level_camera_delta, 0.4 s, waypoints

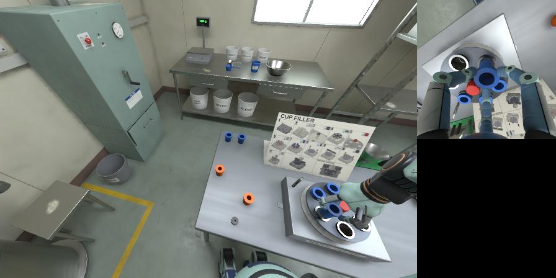R 435 517 136, 0 100 0, -29 0 96, 40, tips 0 -28 145, 25 15 146, -24 14 146. Base. Camera 706, 0 75 66, 100 0 0

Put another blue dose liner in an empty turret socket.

R501508502501500500485t500523489i470483483m530482482 B500500500
